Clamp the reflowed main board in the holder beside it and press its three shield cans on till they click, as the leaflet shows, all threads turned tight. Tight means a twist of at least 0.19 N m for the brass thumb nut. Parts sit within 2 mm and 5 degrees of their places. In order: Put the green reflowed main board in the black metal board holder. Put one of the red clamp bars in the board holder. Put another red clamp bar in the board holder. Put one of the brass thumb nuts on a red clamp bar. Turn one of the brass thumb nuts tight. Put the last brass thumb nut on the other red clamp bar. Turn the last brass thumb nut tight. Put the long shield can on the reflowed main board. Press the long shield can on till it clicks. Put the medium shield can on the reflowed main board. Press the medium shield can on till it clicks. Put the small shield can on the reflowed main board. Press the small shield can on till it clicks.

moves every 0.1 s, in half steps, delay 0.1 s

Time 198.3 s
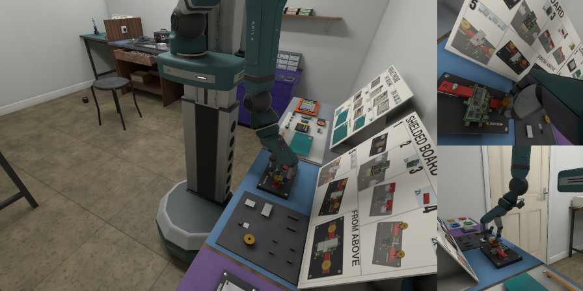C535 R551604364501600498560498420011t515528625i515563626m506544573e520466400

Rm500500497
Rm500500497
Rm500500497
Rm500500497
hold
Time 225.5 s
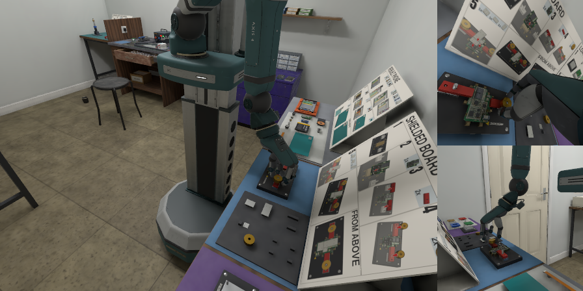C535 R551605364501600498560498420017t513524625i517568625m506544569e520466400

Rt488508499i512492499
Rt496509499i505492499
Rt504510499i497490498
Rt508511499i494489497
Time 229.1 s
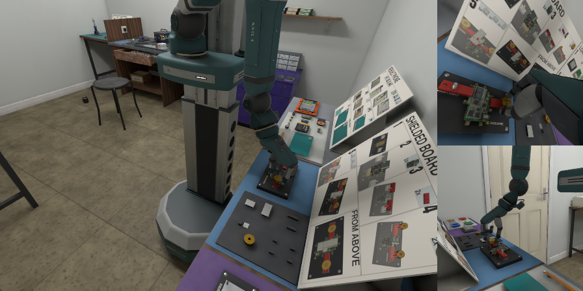C535 R551605364501600498560498420012t515527625i515564625m506544569e520466400

Rt494498500i506503500
Rt487503500i512498500
Rt484507500i515494500
Rt489508500i511492500
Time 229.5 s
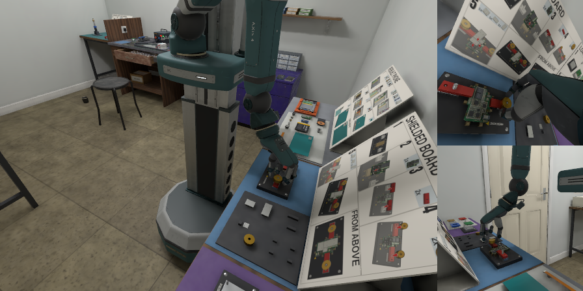C535 R551605364501600498560498420015t507525625i524567625m506544569e520466400

Rt497509499i503491499
Rt505511499i496490498
Rt508511499i493489497
Rt510507500i495493499
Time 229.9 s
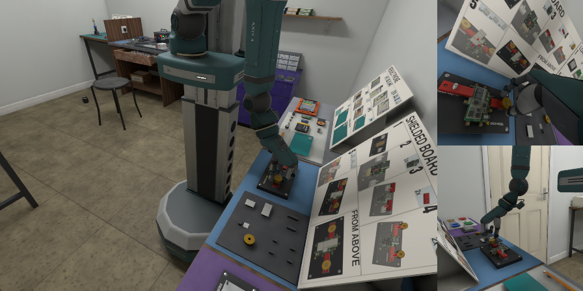C535 R551605364501600498560498420002t501534625i529557624m506544569e520466400

Ri496494498
Rt510506499i495495498
Rt510507498i494495497
Rt512507498i494495497
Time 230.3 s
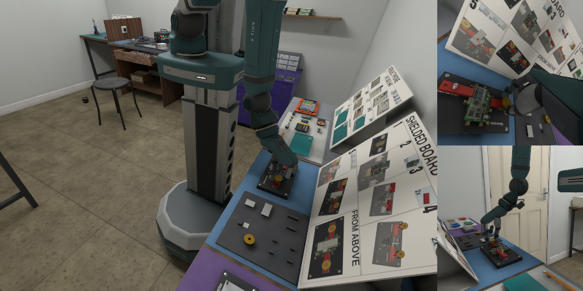C535 R551605364501600498560498420005t504532625i526558625m506544569e520466400

Rt512508498i494494497
Rt512510497i494493497
Rt510511497i495492497
Rt509512497
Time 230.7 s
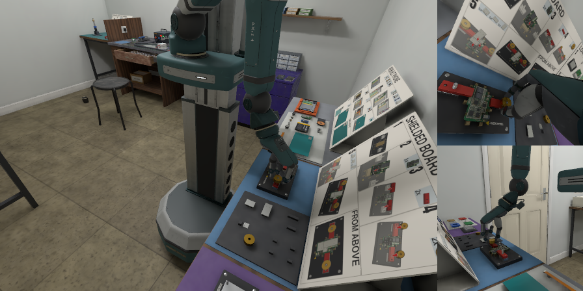C535 R551605364501600498560498420010t512528625i517562625m506544569e520466400

Rt504500499i498502500
Rt503497499i499505500
Rt502496499i499506500
R500500500t497498500i503504500
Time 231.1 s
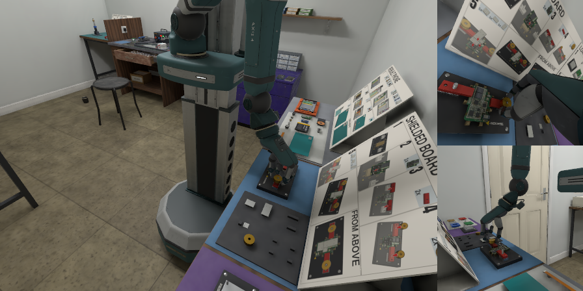C535 R551605364501600498560498420014t516526625i515565625m506544569e520466400

Rt490501500i510500500
Rt484505500i514495500
Rt486508500i513493500
Rt494509500i506492500
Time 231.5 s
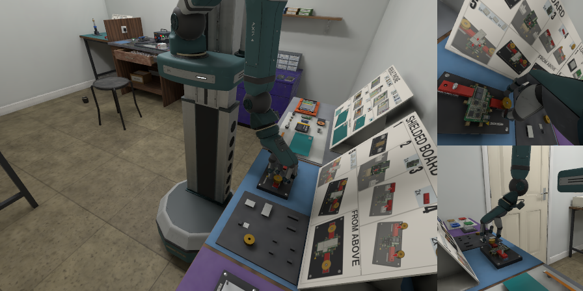C535 R551605364501600498560498420011t501528625i529564625m506544569e520466400

Rt503510500i499491499
Rt508511499i494489497
Rt510508500
Rt509506500i495494498
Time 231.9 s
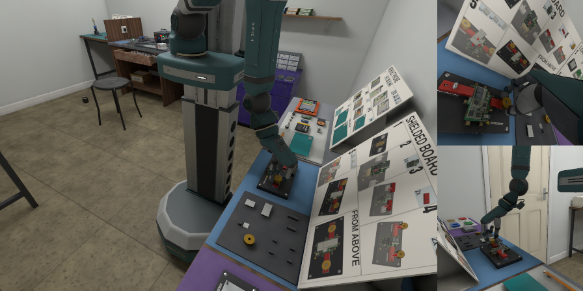C535 R551605364501600498560498420002t502534625i528557625m506544569e520466400

Rt509506499
Rt510507498i495495497
Rt511507498i494495497
Rt512507498i493494497
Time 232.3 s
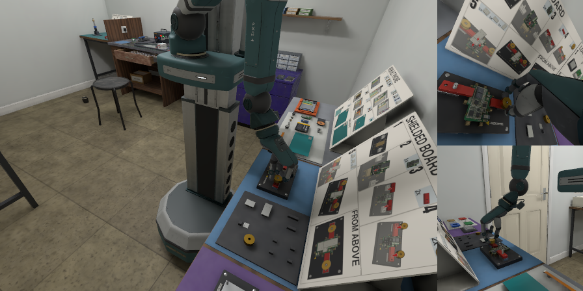C535 R551605364501600498560498420005t504532625i524559625m506544569e520466400

Rt513508498i494494498
Rt513509498i495493498
Rt512511497
Rt508500500i497502500
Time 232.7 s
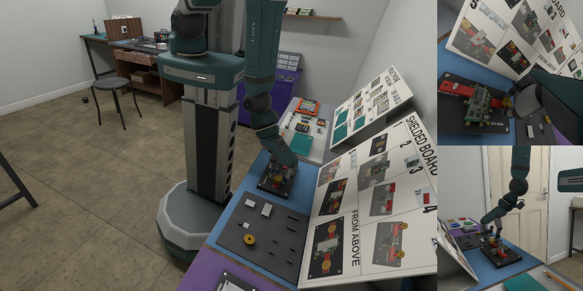C535 R551605364501600498560498420010t510528625i517562625m506544569e520466400

Rt507497500i498504500
Rt505496500i498506500
Rt501497500i501504500
Rt492500500i507502500
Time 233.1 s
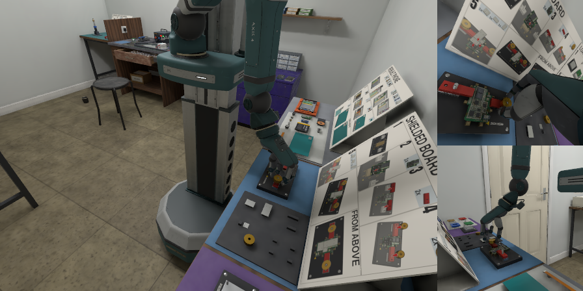C535 R551605364501600498560498420016t516525625i515566625m506544569e520466400

Rt486504500i513497500
Rt484507500i514493500
Rt490508500i509492500
Rt499510499i501491499
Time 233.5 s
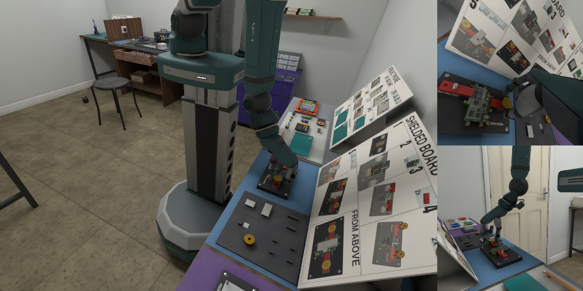C535 R551605364501600498560498420011t501528625i529563625m506544569e520466400

Rt507512499i495490498
Rt509511499i494490497
Rt510506500i496494498
Rt510506499i496494497
Rt510506499i495495497
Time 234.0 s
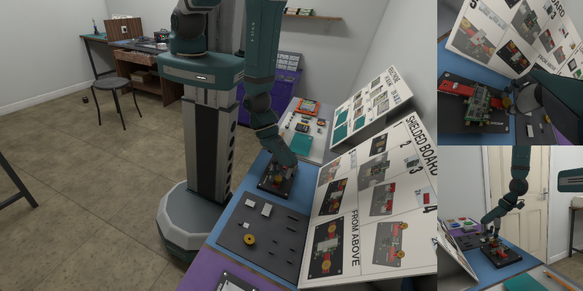C535 R551605364501600498560498420002t502534625i528557625m506544569e520466400

Rt511506498i494495497
Rt513506498i494495497
Rt514507498i494495498
Rt515508498i494494498
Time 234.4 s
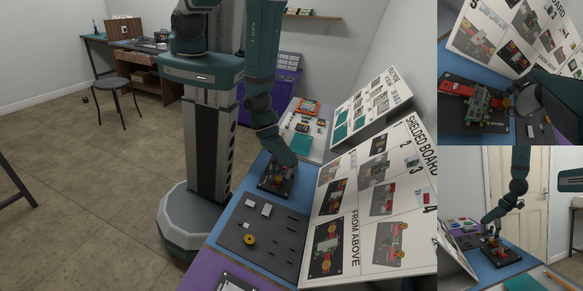C535 R551605364501600498560498420006t504531624i522559625m506544569e520466400

hold
Rt513510498
Rt510498500i497503500
Rt509496500i498506500
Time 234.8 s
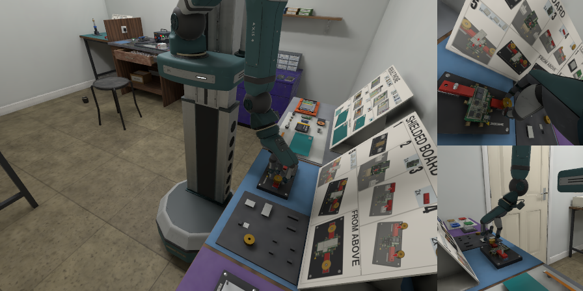C535 R551605364501600498560498420009t508529624i517562625m506544569e520466400

Rt507496500i498506500
Rt496498500i504504500
Rt488501500i511499500
Rt484506500i515494500
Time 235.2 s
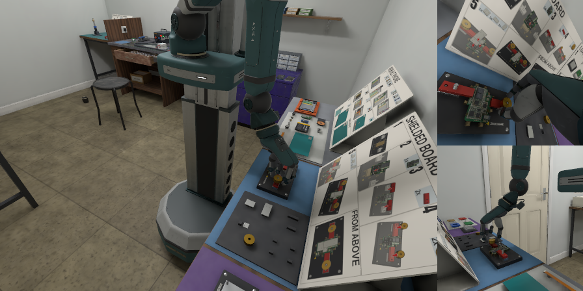C535 R551605364501600498560498420017t513524625i517568625m506544569e520466400

Rt488508500i512492500
Rt496509500i505492499
Rt504511500i497491498
Rt509511499i494489497
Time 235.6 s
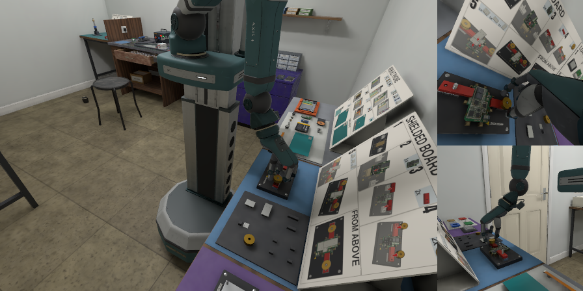C535 R551605364501600498560498420004t500532625i531559625m506544569e520466400

Rt510507500i495493498
Ri495494498
Rt510506499i495495498
Rt511506499i494495498
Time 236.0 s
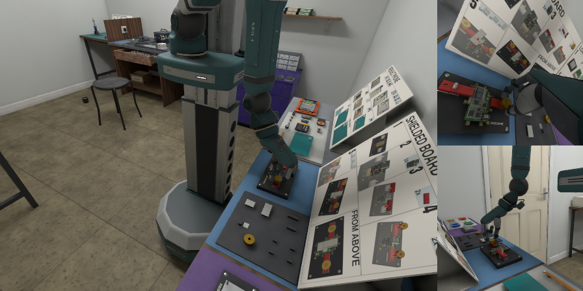C535 R551605364501600498560498420002t502533625i527557625m506544569e520466400

Rt512507498i494495497
Rt513508498i494494497
Rt514508497i495494497
Rt514509498i495493498
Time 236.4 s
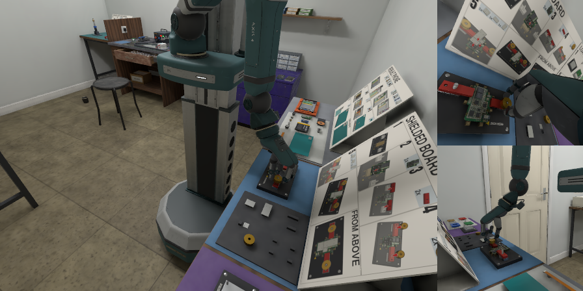C535 R551605364501600498560498420007t505530624i521560625m506544569e520466400

hold
Rt509510498i498492498
Rt509504499i500498499
Rt508497500i499505500
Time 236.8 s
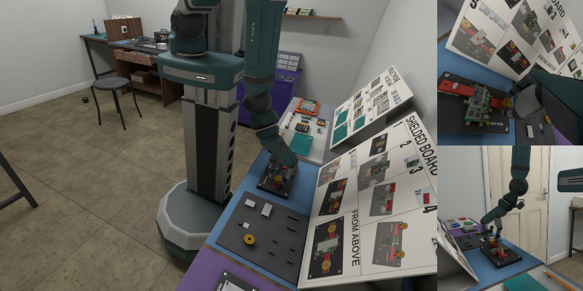C535 R551605364501600498560498420009t509529624i516562625m506544569e520466400

Rt509495500i499506500
Rt505497500
Rt501498500
Rt499499500
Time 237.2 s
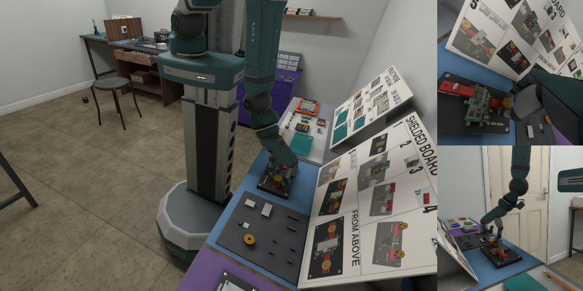C535 R551605364501600498560498420017t517524625i515568625m506544569e520466400

hold
Rm500500501
Rt499501500i500501500m500500502
Rm500500502
Rt499499500i500503500m500500502
Rm500500502
R500502500t500498500m500500502
hold
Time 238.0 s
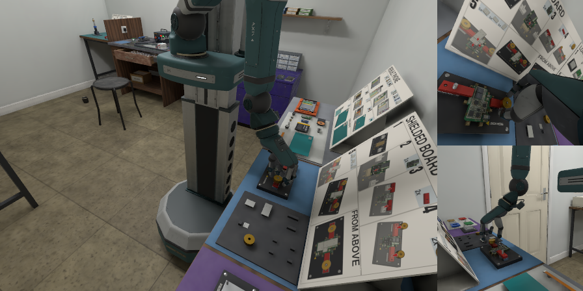C535 R551605364501600498560498420019t515523624i515571625m506544572e520466400

Rm500499501
Rm500499501
R500502500
hold
R498502501
R498502501
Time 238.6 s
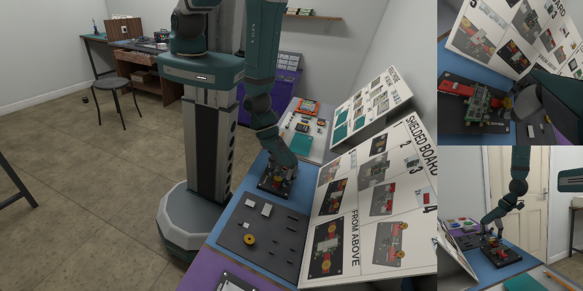C535 R551605364501600498560498420020t515523624i515571625m506543574e520467399

hold
hold
hold
R500500500
R500502500
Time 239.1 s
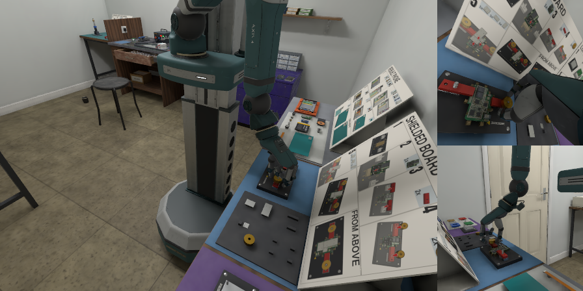C535 R551606364501600498560498420020t515523624i515571625m506543574e520467399

hold
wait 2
R500498500
R500496500
R500496500
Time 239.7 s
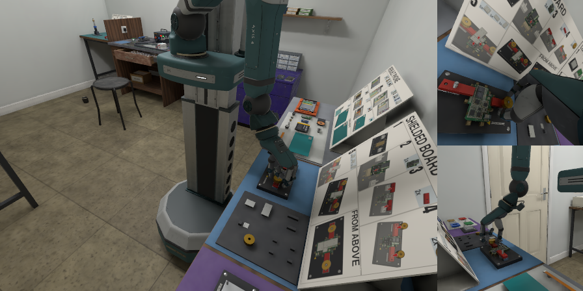C535 R551606364501600498560498420020t515523624i515571625m506543574e520467399

R498496501
R498496501
R500496500
hold
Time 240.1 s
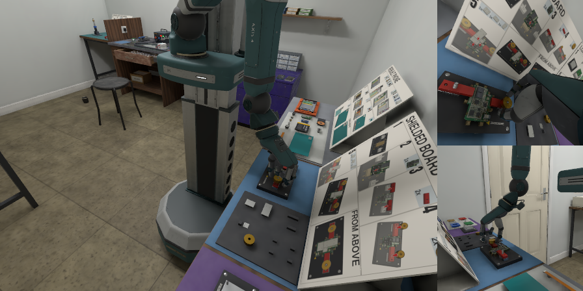C535 R551605364501600498560498420020t515523624i515571625m506543574e520466400

hold
hold
Rt500505500i500495500
hold
Rt500505500i500495500
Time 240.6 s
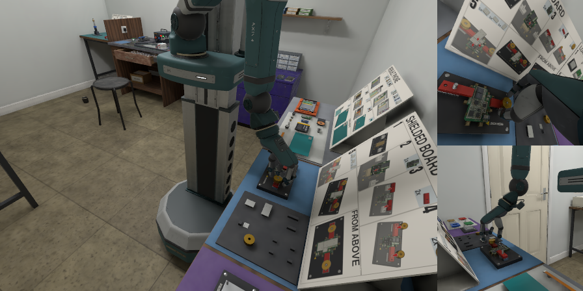C535 R551605364501600498560498420015t515526625i515568625m506543574e520466400

Rt500502500i500495500
Rt500499500i500495500
Rt500499500i500495500
Ri501494500
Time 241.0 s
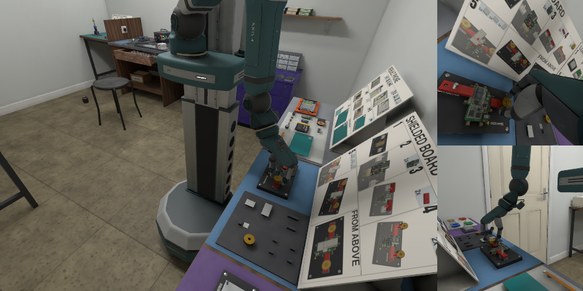C535 R551605364501600498560498420013t515526625i515563626m506543574e520466400

Rt500506499i500496499
Rt500510498i501492497m500500497
R498500501t501514497i502489496
Rm500500497
Rt501513497m500500497
Ri502488496m500500497
Rm500500497
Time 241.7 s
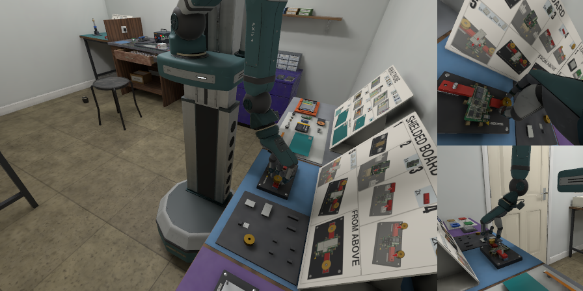C535 R551605364501600498560498420010t515528625i516562625m507543570e520466400

hold
Rm500500497
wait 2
Rm500500497
hold
